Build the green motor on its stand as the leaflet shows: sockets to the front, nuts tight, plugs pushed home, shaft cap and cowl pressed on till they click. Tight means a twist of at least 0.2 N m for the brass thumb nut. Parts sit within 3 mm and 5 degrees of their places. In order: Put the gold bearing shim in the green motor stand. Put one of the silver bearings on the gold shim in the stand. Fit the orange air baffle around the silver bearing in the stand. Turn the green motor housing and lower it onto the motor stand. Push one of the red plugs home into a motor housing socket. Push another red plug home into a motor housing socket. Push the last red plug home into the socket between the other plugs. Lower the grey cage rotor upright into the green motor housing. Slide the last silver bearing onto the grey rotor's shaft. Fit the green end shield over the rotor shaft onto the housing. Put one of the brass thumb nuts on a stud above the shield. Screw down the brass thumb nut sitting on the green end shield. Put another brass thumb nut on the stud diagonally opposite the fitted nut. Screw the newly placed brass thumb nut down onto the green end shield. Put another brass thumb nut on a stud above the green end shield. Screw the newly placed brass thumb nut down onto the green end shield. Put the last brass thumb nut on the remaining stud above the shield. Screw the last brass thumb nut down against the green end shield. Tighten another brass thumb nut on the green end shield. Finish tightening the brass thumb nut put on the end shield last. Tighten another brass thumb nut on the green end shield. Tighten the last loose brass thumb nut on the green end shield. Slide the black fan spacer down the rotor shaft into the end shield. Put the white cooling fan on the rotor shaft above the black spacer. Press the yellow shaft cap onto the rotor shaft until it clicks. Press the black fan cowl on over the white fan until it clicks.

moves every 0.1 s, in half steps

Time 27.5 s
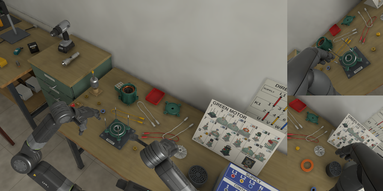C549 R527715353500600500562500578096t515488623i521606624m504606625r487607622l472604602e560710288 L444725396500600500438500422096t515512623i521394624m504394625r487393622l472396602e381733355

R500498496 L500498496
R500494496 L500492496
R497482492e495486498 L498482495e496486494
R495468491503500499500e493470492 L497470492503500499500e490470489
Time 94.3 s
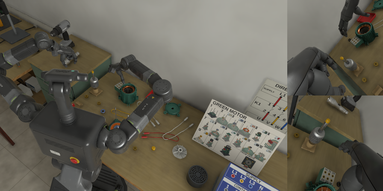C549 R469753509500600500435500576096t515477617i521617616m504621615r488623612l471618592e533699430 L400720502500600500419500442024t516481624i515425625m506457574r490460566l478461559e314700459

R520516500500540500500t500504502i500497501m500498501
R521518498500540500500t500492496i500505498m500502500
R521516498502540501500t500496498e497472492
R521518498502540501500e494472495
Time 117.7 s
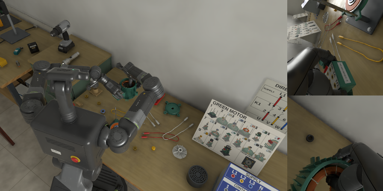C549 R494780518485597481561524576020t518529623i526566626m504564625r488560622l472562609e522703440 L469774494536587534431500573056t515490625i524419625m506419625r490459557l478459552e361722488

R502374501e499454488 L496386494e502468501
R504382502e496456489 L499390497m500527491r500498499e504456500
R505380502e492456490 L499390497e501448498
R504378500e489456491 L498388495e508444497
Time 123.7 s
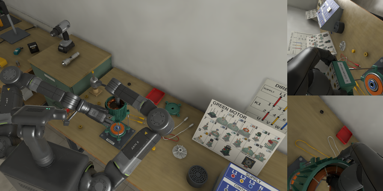C549 R479743444496598483543517589020t517529624i518566625m503564625r488560622l472562609e523681372 L460739415532584544417503555056t515490625i525419625m508419625r490457556l478458551e353690437

R498496499 L497504497
R500500500 L497506497502498501500
R500500500499500502500t499542477 L497506497
R500498500 L495504496
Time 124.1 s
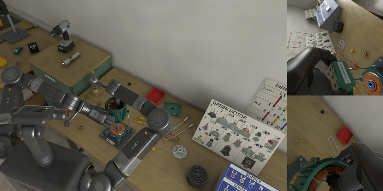C549 R479745444496599483542517589020t517530623i518566625m503564625r488560622l472562609e524682372 L460742415531584545416502555056t516490625i525419625m508419625r490457556l478458551e354691437

R500498500499500502500 L495504498
R500498500 L495506498
R500500500 L495506496
R501500498 L495504496e500500500
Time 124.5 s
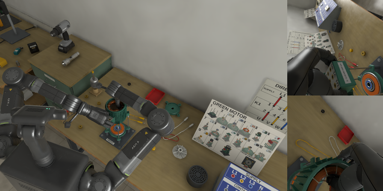C549 R479747444496599483542517589020t517529623i518566625m503564625r488560622l472562609e524683372 L460744415531584545416502555056t516490625i525419625m508419625r490457556l478458551e354693438

R501500498e499502502 L495504496e502502501
R500498500e498502504 L495504496e499508502
R498496499e498504504 L495504496e501508503
R500494500e499504502 L497502497t506449483i496528494e503504503
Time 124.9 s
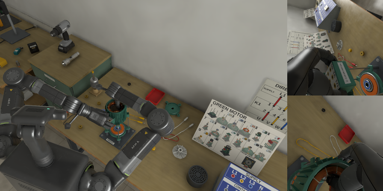C549 R478749444496599483542517589020t517529623i518566625m503564625r488560622l472562609e524684373 L459746415531584545416502555056t515490625i525419625m508419625r490457556l478458551e355694438

Re499502502 Le502500501
Rt498542477m501489495
hold
R500490500 L497498497
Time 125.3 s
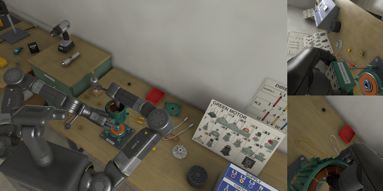C549 R478750444496598483542517589020t516530623i518566625m503564625r488560622l472562609e524684373 L460747415531584545417501555056t515491625i524420625m508419625r490457556l478458551e355694438

R500504500 L497510497
R500518500e501512507 L499524497
R502526501e501514507 L499532497
R502528501e501514507 L499532497
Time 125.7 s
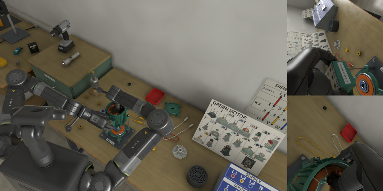C549 R478756444496599483542517589020t516530623i518566625m503564625r488560622l472562609e524686374 L459753415531584545417502555056t515491625i524420626m507419625r490457556l478458551e355697439

R500528500e500516509 L499534497
R500524500t497542477i502472488e500516509 L499532497
R500526500e500520511 L497532497
R500528500i500473489e500518509 L499534497
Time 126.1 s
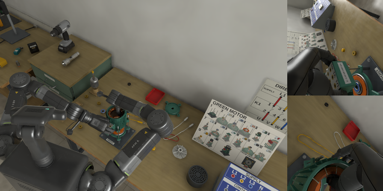C549 R478764444496599483543517589020t516529624i528565625m503564625r488560622l472562609e525690376 L459761415532584545417502555056t516491625i524420626m508420625r490457556l478458551e356704441

R500528500i494480493e498516510 L499534497
R500528500e499514508 L498532499
R501528498e498518510 L499532497
R503526499i496476490e500522509 L499532497
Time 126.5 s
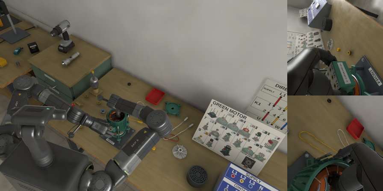C549 R478772444496598483543517589021t514530623i524567626m503565625r488561622l472562609e524693378 L460769415531584545417502555056t515491625i524420626m508419625r490457556l478458551e357710442

R503522499t500541478i496475490m501487495r500493497e501520507 L497528497
R503516499e500512504 L497520497
R503504499e499502502 L497510497
Rt501541477i498474489r501495499
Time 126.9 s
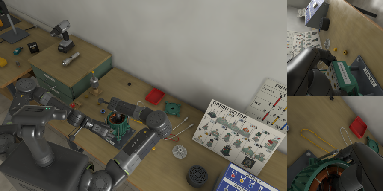C549 R478777445495598483542517589021t514530623i522566626m503565625r487559621l472562609e524697379 L459774415531584545417502555056t515491625i524420626m508419625r490457556l478458551e357715442

Rt507542477i498472488m502487494r501495498
hold
R502488496
R501492498 L499494497
